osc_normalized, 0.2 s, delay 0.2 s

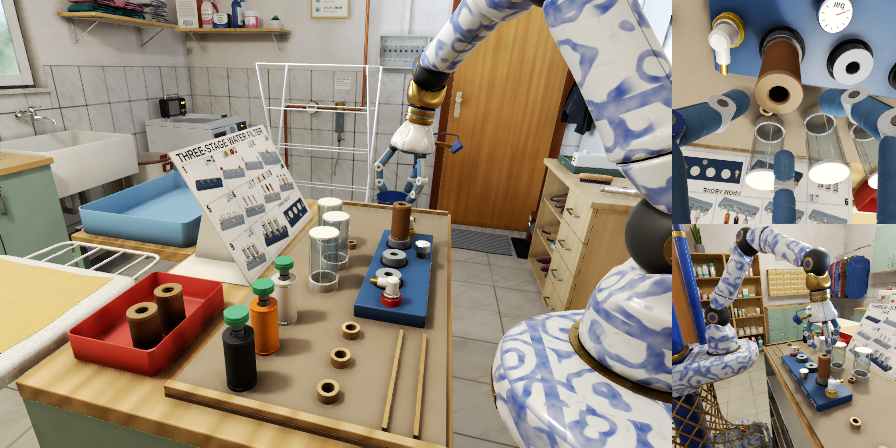R 417 -340 172, 15 1 -99, 32 94 5, 58, tips 0 -36 146, 32 18 147, -32 19 147. Base. Camera 325 496 422, 26 -89 -37, -96 -28 2

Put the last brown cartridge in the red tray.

[0.000, -0.004, 0.001, 0.000, 0.000, 0.000, 0.19, 0.000, 0.000, 0.000, 0.000, 0.000, 0.000, 0.000, 0.000, 0.000, 0.000, 0.000, 0.000]
